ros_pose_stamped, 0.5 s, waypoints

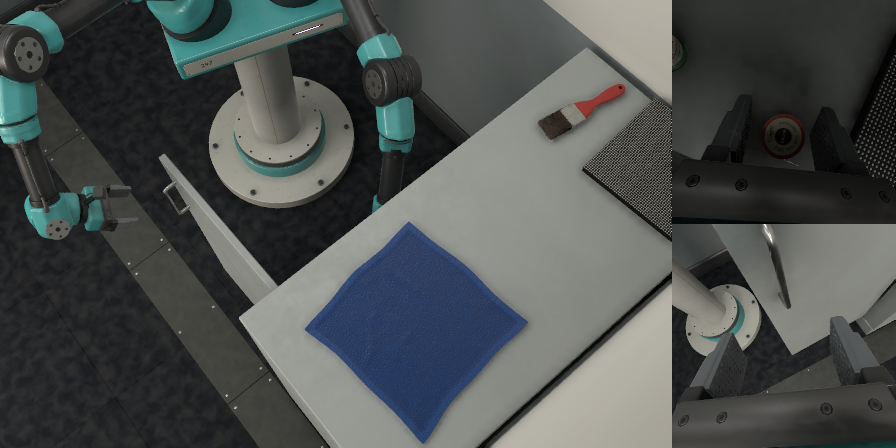R 486 -462 793, 4 84 -55, 100 -4 0, 78. L 845 197 533, 56 41 -71, 59 -80 0, 56. Camera 1367 -160 2350, -38 9 -92, 35 93 -6
right_pose: {position: {x: 0.4864, y: -0.4616, z: 0.7932}, orientation: {x: -0.634, y: -0.609, z: -0.345, w: 0.328}}
right_gripper: {position: 0.0782}
left_pose: {position: {x: 0.8447, y: 0.1974, z: 0.5325}, orientation: {x: -0.879, y: -0.290, z: -0.359, w: 0.117}}
left_gripper: {position: 0.0558}

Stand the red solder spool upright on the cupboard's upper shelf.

right_pose: {position: {x: 0.4867, y: -0.4615, z: 0.7932}, orientation: {x: -0.635, y: -0.609, z: -0.345, w: 0.328}}
left_pose: {position: {x: 0.8309, y: 0.1869, z: 0.5559}, orientation: {x: -0.880, y: -0.290, z: -0.359, w: 0.117}}
left_gripper: {position: 0.0563}
